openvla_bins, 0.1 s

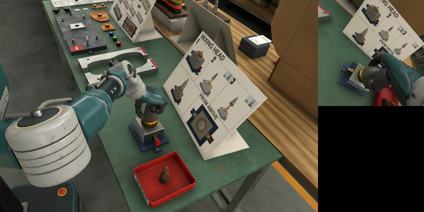R -34 21 834, -8 71 70, 87 -29 39, 48, tips 15 15 124, 24 78 126, 6 78 125, -10 40 66, -22 39 60. Camera 723, 7 -71 -70

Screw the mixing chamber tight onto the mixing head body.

128 128 128 130 108 109 128 128 128 128 128 128 128 128 128 128 128 128 128 128 128 128
